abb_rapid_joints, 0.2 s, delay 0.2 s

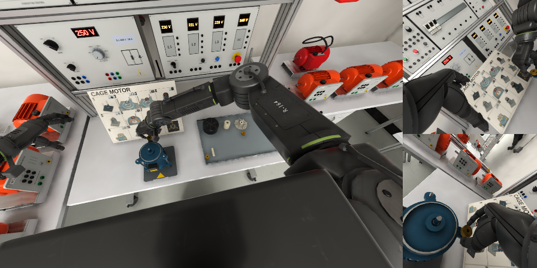R joints 82 3 -112 84 68 -32 25, 455 161 181, 0 0 -100, 34 94 0, 16, tips 11 20 104, 14 60 105, 5 38 55, -8 35 49, -18 35 44. L joints -27 51 39 123 84 -54 -22, 430 382 337, 38 -18 -91, -82 38 -42, 81, tips 13 10 103, 18 -89 104, 3 -90 105, -11 -90 102, -24 -88 86. Torso joints 797. Base. Camera 119 -11 720, 49 -10 -87, -20 -98 0
T_ROB_R: MoveAbsJ [82.0,3.1,-111.7,84.2,67.7,-32.0,24.7], vmax, fine, tool0;
T_ROB_R: g_MoveTo 16.0;
T_ROB_R: Set_thumb [11.3,20.0,104.3];
T_ROB_R: Set_index [14.4,59.5,104.8];
T_ROB_R: Set_middle [5.3,37.6,54.6];
T_ROB_R: Set_ring [-8.0,34.6,49.2];
T_ROB_R: Set_little [-18.5,34.8,44.4];
T_ROB_L: MoveAbsJ [-26.6,51.3,39.3,123.0,84.0,-54.0,-21.8], vmax, fine, tool0;
T_ROB_L: g_MoveTo 80.6;
T_ROB_L: Set_thumb [12.7,10.3,103.3];
T_ROB_L: Set_index [17.7,-89.0,104.3];
T_ROB_L: Set_middle [3.3,-89.5,105.3];
T_ROB_L: Set_ring [-10.6,-90.1,102.1];
T_ROB_L: Set_little [-23.6,-87.9,85.7];
Set_torso [796.7];
Set_base [0.0,0.0,0.0];

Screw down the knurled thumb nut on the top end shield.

T_ROB_R: g_MoveTo 3.3;
T_ROB_R: Set_thumb [-1.1,29.7,104.5];
T_ROB_R: Set_index [26.5,50.1,104.4];
T_ROB_R: Set_middle [5.3,37.6,56.1];
T_ROB_R: Set_ring [-8.0,34.7,51.0];
T_ROB_R: Set_little [-18.3,34.4,45.1];
T_ROB_L: Set_thumb [12.6,10.3,103.3];
Set_base [-0.2,0.1,0.0];
